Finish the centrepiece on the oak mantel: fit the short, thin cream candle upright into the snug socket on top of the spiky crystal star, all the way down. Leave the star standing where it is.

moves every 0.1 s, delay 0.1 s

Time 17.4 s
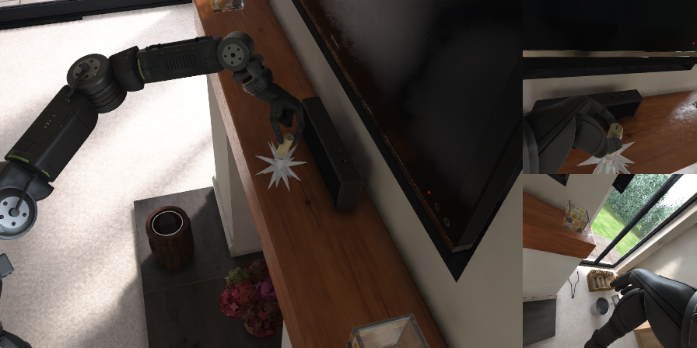C548 R430662308500600500585500448081t513490603i518589604m503590605r489590602l476588586e349609273 L512674434504573432407478471014t512475605i520448605m505448605r491464547l482465543e415656456

L498502499
L499502499
L499502499
L498502500498500497500
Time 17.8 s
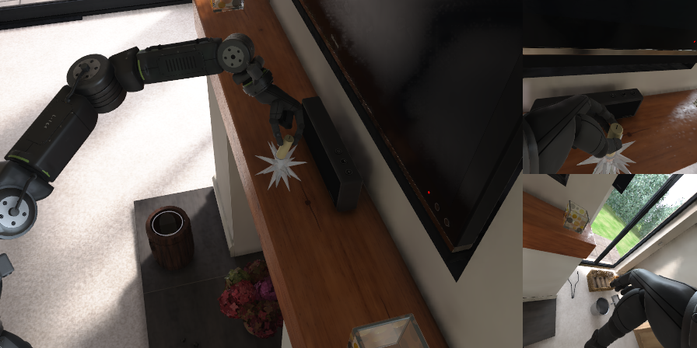C548 R430662308500600500585500448081t513490603i518589604m503590605r489590602l476588586e349609273 L512675434504573432407478471014t512475605i520448605m505448605r491464547l482465543e415656456

L496502501497500494500
L496501501497500494500
hold
hold
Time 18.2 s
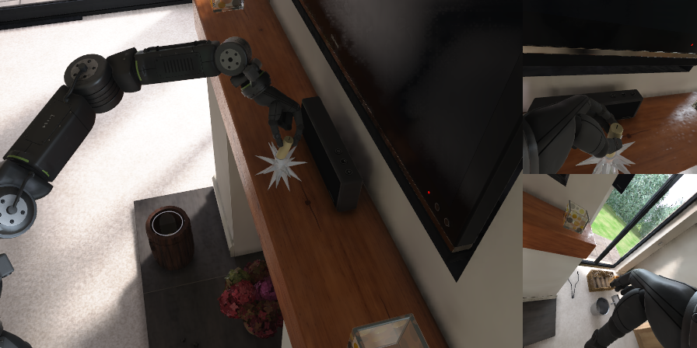C548 R430662308500600500585500448081t513490603i518589604m503590605r489590602l476588586e349609273 L512676435508571430406482472014t512475605i520447605m505448605r491464547l482465543e412657458

hold
hold
hold
L495500501498500494500t499489497
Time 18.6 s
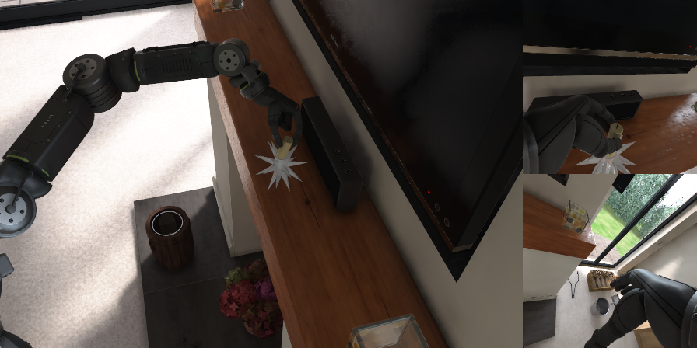C548 R430662308500600500585500448081t513490603i518589604m503590605r489590602l476588586e349609273 L512676435508571430406483472015t512475605i520447605m505448605r491464547l482465543e412657458

L492502502496500489500
L490504502495500485500
L490505502495499485500
L492505502496499488500
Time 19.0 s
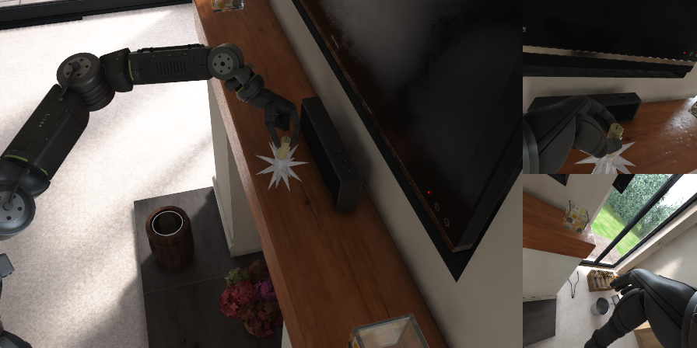C548 R430662308500600500585500448081t513490603i518589604m503590605r489590602l476588586e349609273 L510677435516566427404493472014t511475605i520448605m505448605r491464547l482465543e405658461

L494505501497500492500
L497503501498500496500
hold
Lt500487496m500508497
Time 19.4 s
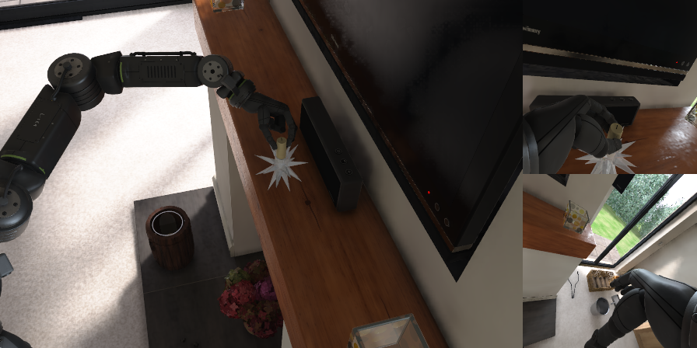C548 R430662308500600500585500448081t513490603i518589604m503590605r489590602l476588586e349609273 L509678436523562425404501472014t511475605i520448605m505448605r491464547l482465543e402660463

Lt500485496i499506498
Lt500484495i499507498m499509496
hold
Lt500492498i499503499m500505498
Lt500501500i499500500m501500500
Li500499500m501499500
Lt500501500i500498500m500498500
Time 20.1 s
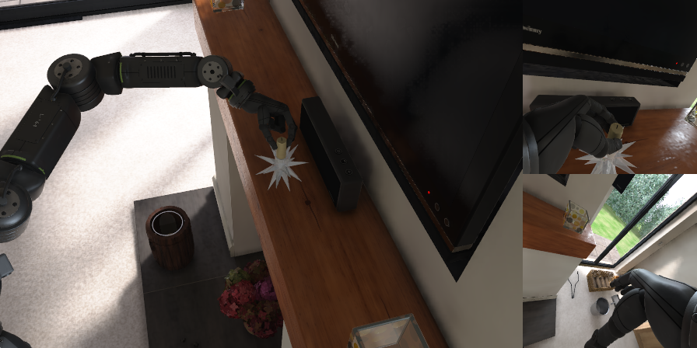C548 R430662308500600500585500448081t513490603i518589604m503590605r489590602l476588586e349609273 L509679436523561424404501472015t512476605i520447605m506448605r491464547l482465543e402660463

Lt500502500i500498500m500498500
Lt500503500i500497500m500497500
Lt500507500i500492500m500492500r500500502l500500502
Lt500507500i500491500m499491500r500501503l500501503
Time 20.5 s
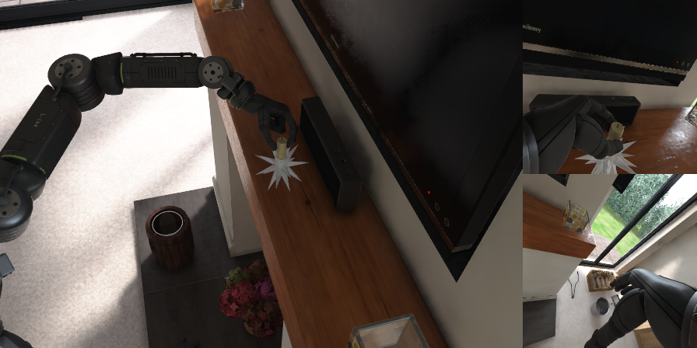C548 R430662308500600500585500448081t513490603i518589604m503590605r489590602l476588586e349609273 L509679436523561424404501472020t512478605i520445605m506446605r491464547l482465543e402660463

Lr500502506l500502505
L498499499i500497500
Lr500500503l500500502
Lr500500502l501500501
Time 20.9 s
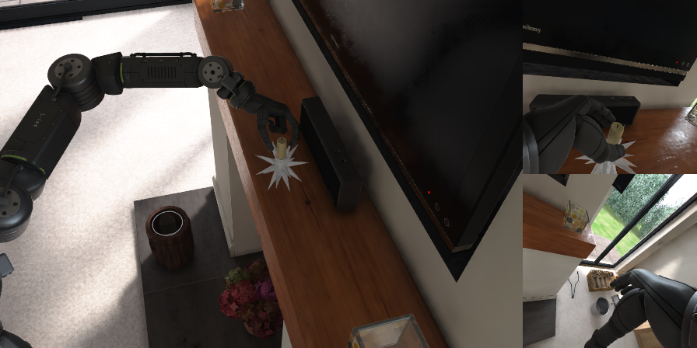C548 R430662308500600500585500448081t513490603i518589604m503590605r489590602l476588586e349609273 L509679436523562424404501472036t512485605i520436606m505437605r491466552l481467547e402660463

L498494499t501500500l501500501
L498485499r500500502
L495473499l500500501
L490461497l500500501
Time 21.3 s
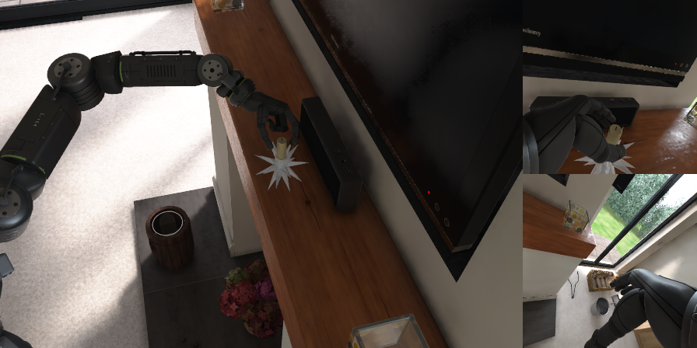C548 R430662308500600500585500448081t513490603i518589604m503590605r489590602l476588586e349609273 L509675436522562425404500472036t513485605i520436606m505437605r491466555l482467549e402659462

L478458493
L461462486
L448472481
L444481480
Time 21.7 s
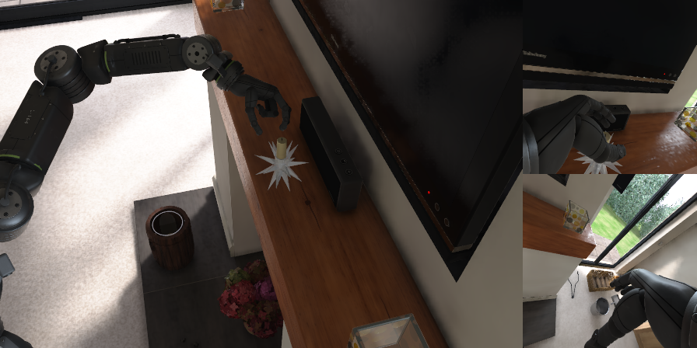C548 R430662308500600500585500448081t513490603i518589604m503590605r489590602l476588586e349609273 L501664433523562425404501472036t513485605i520436606m505437605r491466555l482467550e397655462

L449489482
L460494486
L472497490
hold
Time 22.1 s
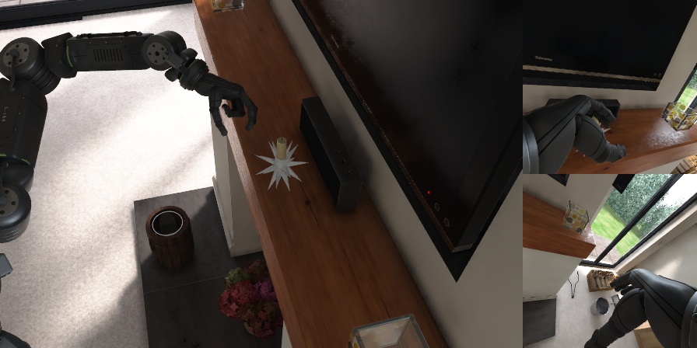C548 R430662308500600500585500448081t513490603i518589604m503590605r489590602l476588586e349609273 L485660427523562425404501471036t513485605i520436606m505437605r491466555l482467550e379650463

hold
hold
hold
hold
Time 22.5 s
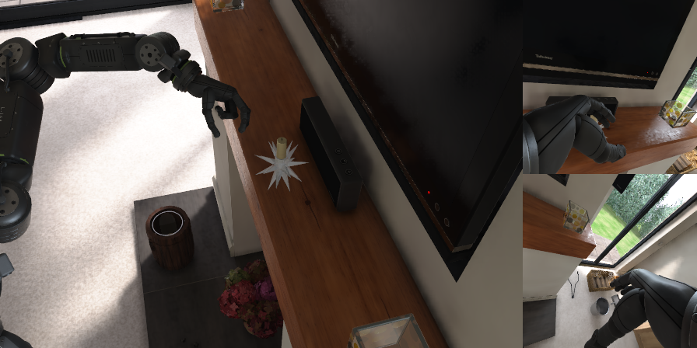C548 R430662308500600500585500448081t513490603i518589604m503590605r489590602l476588586e349609273 L483660427523562425404501472036t513485605i520436606m505437605r491466555l482467550e378651463

hold
hold
hold
hold
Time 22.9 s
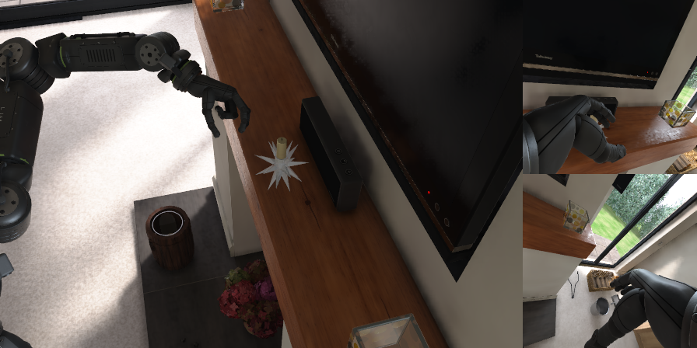C548 R430662308500600500585500448081t513490603i518589604m503590605r489590602l476588586e349609273 L483660427523562424404501472036t513485605i520436606m505437605r491466555l482467550e378651463

hold
hold
hold
hold
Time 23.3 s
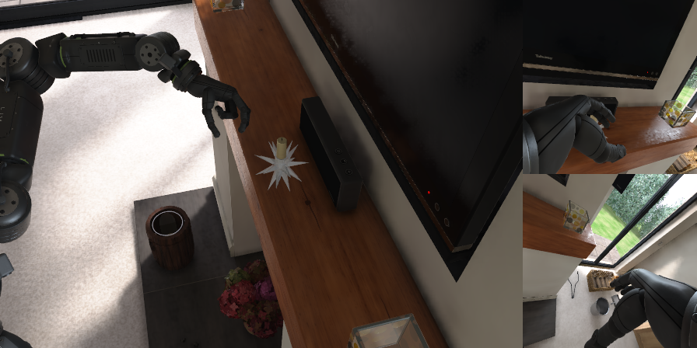C548 R430662308500600500585500448081t513490603i518589604m503590605r489590602l476588586e349609273 L483660427523562424404501472036t513485605i520436606m505437605r491466555l482467550e378651463

done
